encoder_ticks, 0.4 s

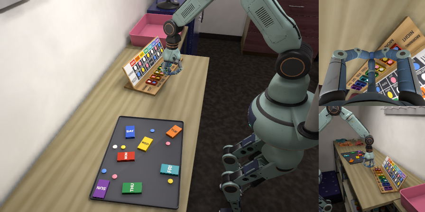R joints 17 32 99 7 41 -17, 483 -138 77, 3 4 -100, 100 -8 2, 12, tips 0 -14 132, 12 6 133, -12 7 133. Torso joints 272. Base. Camera 305 907 741, 17 -75 -64, -98 -22 0
2238,2408,3176,2132,2513,1851,12,0,-14,132,12,6,133,-12,7,133,272,0,0,2048

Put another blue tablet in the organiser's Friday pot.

2344,2479,3072,2125,2557,1754,0,0,-12,131,9,4,131,-9,5,131,272,0,0,2048
